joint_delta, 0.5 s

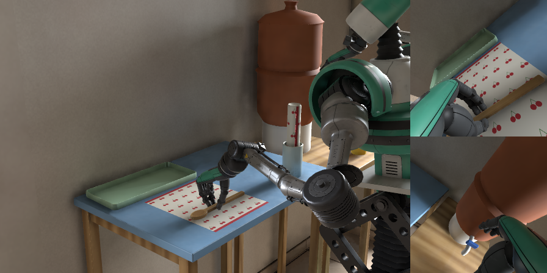R joints 71 102 -45 134 -95 69 -142, 405 -332 256, 0 0 -100, 100 0 0, 96, tips 15 -12 123, 21 106 124, 4 106 125, -13 107 122, -28 104 102. L joints -39 48 28 138 36 -58 27, 365 348 22, 5 0 -100, -100 -5 -5, 12, tips 15 -31 125, 23 -58 126, 6 -59 125, -10 -42 56, -22 -41 51. Torso joints 235. Base. Camera -579 1327 665, 67 -67 -31, -71 -70 -1

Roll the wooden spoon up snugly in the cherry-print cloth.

L507512585546576423495524t500512500i500486500m500486500r500501504l500501503
